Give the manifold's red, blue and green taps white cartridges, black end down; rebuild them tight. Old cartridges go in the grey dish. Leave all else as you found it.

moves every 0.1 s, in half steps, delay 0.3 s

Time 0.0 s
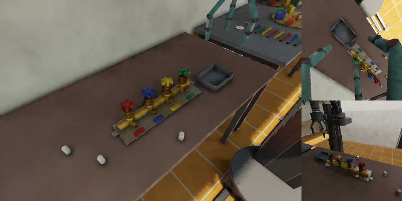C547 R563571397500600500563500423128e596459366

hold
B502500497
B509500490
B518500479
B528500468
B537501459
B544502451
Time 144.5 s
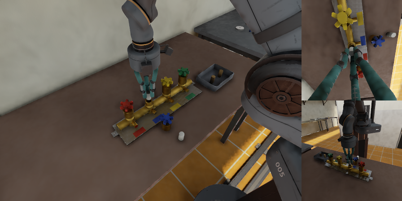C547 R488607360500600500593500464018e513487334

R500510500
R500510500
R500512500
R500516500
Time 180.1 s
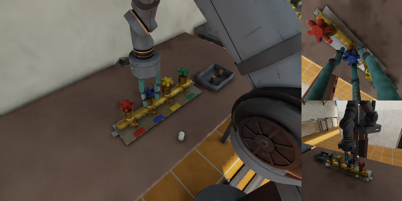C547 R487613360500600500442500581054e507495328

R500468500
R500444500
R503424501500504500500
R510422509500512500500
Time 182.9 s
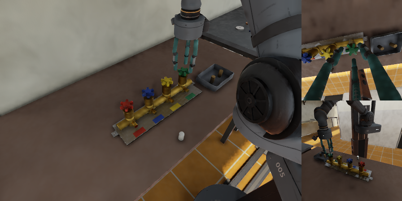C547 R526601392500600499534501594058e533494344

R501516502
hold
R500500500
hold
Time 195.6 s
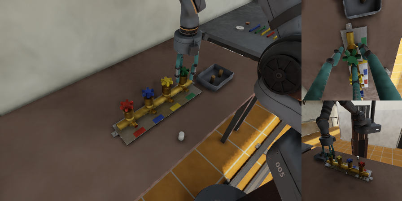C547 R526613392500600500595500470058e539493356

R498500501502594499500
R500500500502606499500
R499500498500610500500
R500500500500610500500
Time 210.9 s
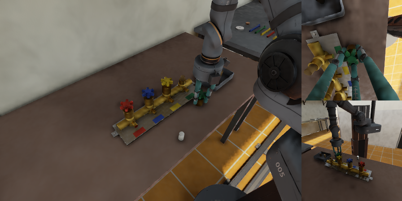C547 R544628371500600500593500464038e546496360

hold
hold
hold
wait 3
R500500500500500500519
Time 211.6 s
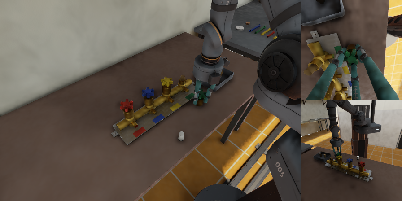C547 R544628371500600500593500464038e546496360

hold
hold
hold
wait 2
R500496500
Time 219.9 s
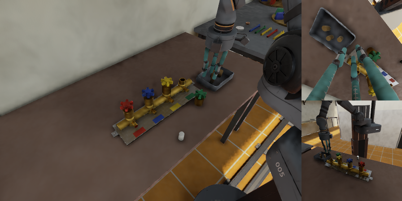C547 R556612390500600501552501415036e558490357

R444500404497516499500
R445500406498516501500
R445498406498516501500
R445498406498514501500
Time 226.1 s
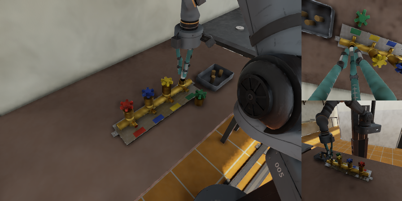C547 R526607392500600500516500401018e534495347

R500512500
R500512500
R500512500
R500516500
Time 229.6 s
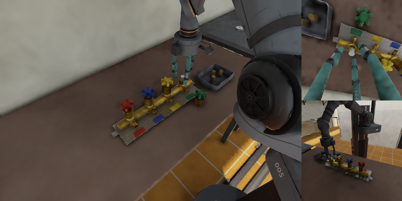C547 R526614392500600500515500401058e533499350

R535462456
R549478439
R556496429497500499500
R556512429
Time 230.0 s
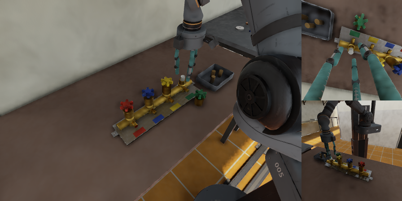C547 R529606389500600501515501401058e535493346

R546522440
R528526464
R512524484
hold
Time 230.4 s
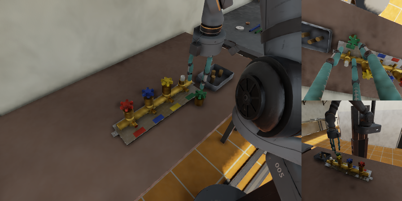C547 R541606374500600501515501401058e541486337

hold
hold
hold
R500524500
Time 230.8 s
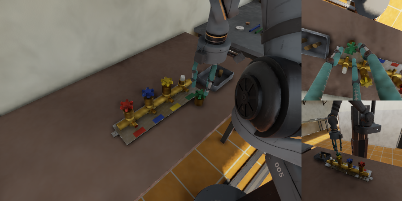C547 R544610371500600500515500401058e543487338

R500550500
R498568501
R498574501
R498560501
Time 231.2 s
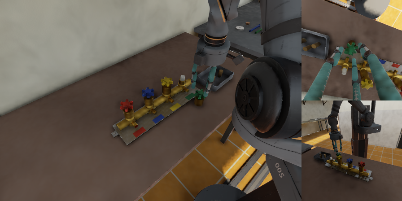C547 R544613370500600500515500401058e543488339

R499540498
R499518498
hold
R498500501
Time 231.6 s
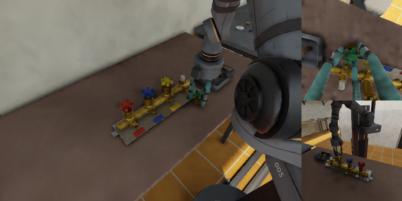C547 R543627371500600499515499401058e543498347

hold
R500500500500502500460
R500500500500502500460
R500500500500500500460
R500500500500500500460
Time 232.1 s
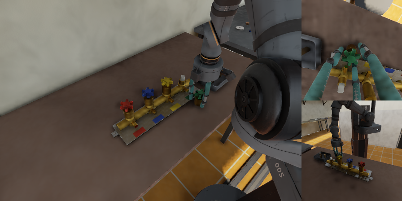C547 R543628370500600500515500401058e543500348

R500500500500500500460
R500500500500500500490
R500500500500500500490
R500500500500500500490
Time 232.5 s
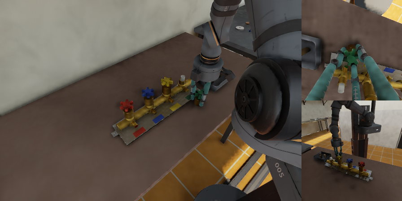C547 R543628370500600500514500401040e543500348

R500496500500498500490
R500476500500496500500
R497450503500492500500
R489422514500482500500
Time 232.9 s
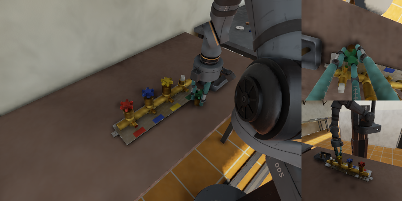C547 R543628370500600500514500401038e543500348

R480408529500472500500
R465414549500466500500
R451430563498466501500
R444448575498468501500
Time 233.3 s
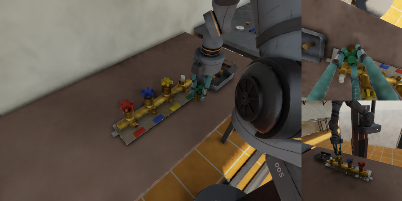C547 R542618372500600500522500402038e542493343

R445468573500470500500
R458494554503476501500
R478514529503486501500
R492514512503494501500
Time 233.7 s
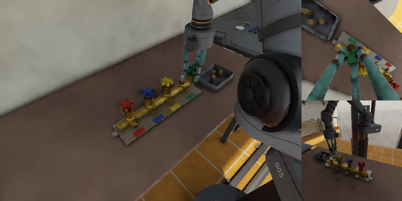C547 R532603384500600499545499411038e537488342

R497506503
hold
hold
R499508503494500496500
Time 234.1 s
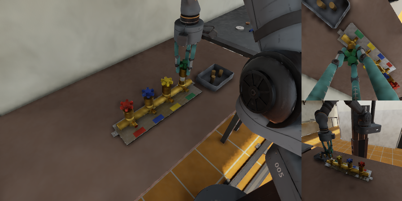C547 R526603392501600500556499417038e535492347

R497516503488500492500
R497524503487500490500
R497528503490500491500
R498522501
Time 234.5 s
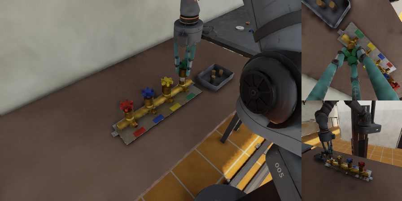C547 R526604392502600499556498417038e534493348

R500514500
R502506499
R503502497
R503502497
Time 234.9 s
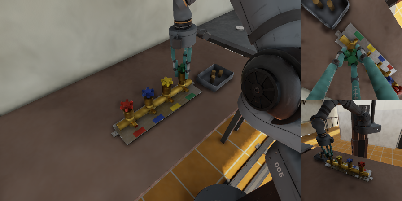C547 R526610393508599491556488418038e532501354

R502502495
R502504495504500505500
R503506497510500507500
R503504497510500509500
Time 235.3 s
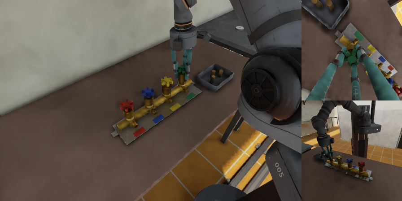C547 R526611392507599491556489418038e532501354

R501502497508500508500
R500500500504500505500
hold
hold
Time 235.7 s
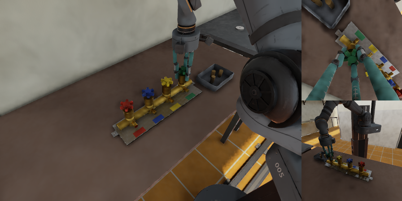C547 R526612392502600498556497417038e533498351

R500500500501530502500
R500500500501560502500
R500500500500584500500
R500500500500602500500
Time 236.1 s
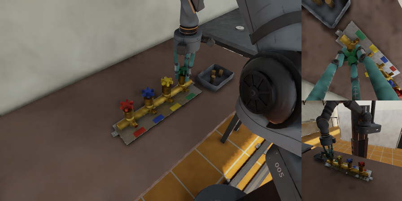C547 R526612392500600500556500417038e534497350

R500500500502610499500
R500500500502610499500
R500500500502610499500
R500500500502612499500
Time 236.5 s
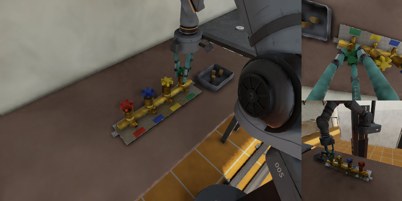C547 R526612392500600500500500400038e533498349

R500500500502612499500e494514485
R500500500502610499500
R500500500502610499500
R500500500502612499500
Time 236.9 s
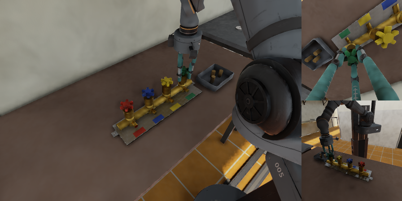C547 R526612392500600500426500433038e533500348

R500500500502612499500
R500500500502610499500
R500500500502610499500
R500500500502612499500
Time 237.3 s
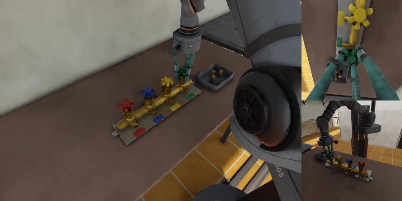C547 R526612392500600500400500509038e532502346

R500500500502612499500
R500500500501610497500
R500500500501610497500
R500500500500610500500
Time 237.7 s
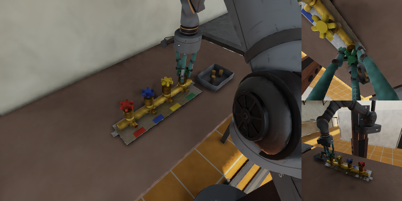C547 R526612392499600500440500580038e532504344

R500500500500610500500
R500500500499612498500
R500500500500612500500
R500500500500608500500
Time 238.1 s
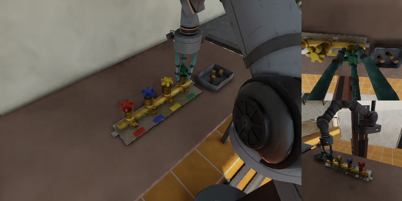C547 R526612392499600500518500598038e532506343

R500500500499594498500
R500500500500574500500
R500500500500542500500
hold
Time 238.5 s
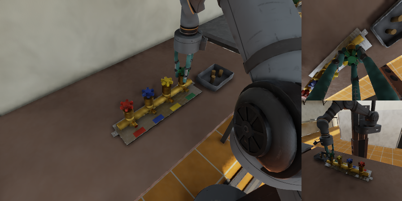C547 R526612392500600500584500554038e531508342

hold
R500502500500500500520
hold
hold
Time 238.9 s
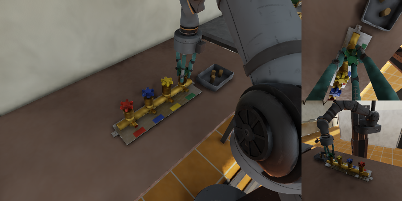C547 R526612392500600500598500521038e531509341

hold
hold
hold
R500500500500494500500
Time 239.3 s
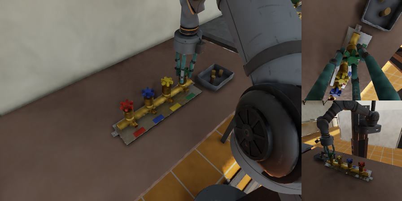C547 R526613392500600500598500521051e531509341

R500500500499464498500
R500500500499430498500
R500500500500406500500
R500500500500394500500
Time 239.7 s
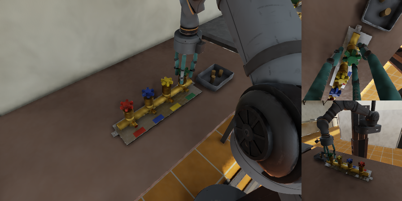C547 R526613392500600500597500523058e531509341

R500500500500390500500
R499498498498390501500
R500500500498388501500
R500500500500390500500
